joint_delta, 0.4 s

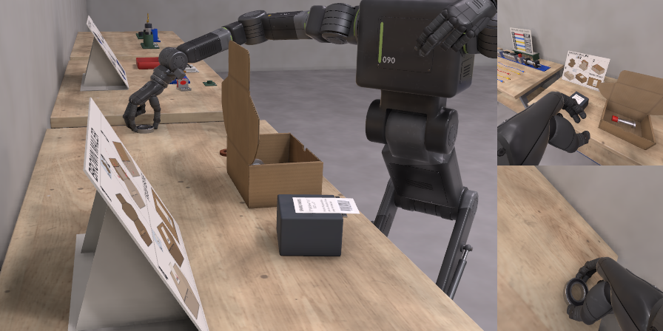R joints 117 101 -131 79 81 -37 11, 343 -706 16, 0 0 -100, 88 -47 0, 50, tips 15 13 124, 24 78 125, 7 79 125, -10 40 59, -21 40 54. L joints 70 56 -30 114 85 -82 63, 456 189 342, 0 -62 -78, -100 0 0, 22, tips 15 -28 124, 24 -65 125, 6 -65 125, -10 -40 66, -22 -39 60. Torso joints 303. Base. Camera 1706 615 495, -79 -54 -31, -57 82 1

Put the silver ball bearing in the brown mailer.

R455515587532501459481485t502523496i499488498m500489497r499502496l500501499 L500500500500501500500499i500500500m501500500r500500500l500500500 B500500500
